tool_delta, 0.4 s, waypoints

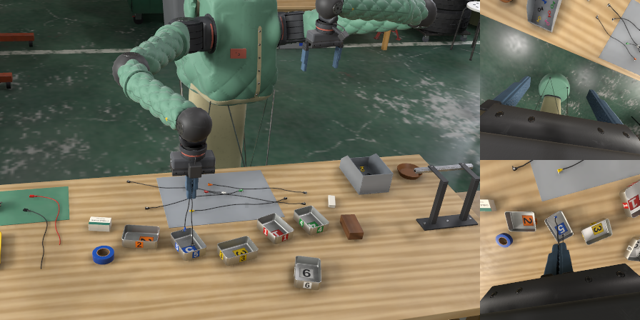R -59 936 1352, 0 100 0, 97 0 24, 2. L 328 779 1922, 0 100 0, -92 0 -39, 110. Camera 1123, 4 52 85, 100 -8 0

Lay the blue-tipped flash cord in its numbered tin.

R498500535500501541502 L500500500500500500500
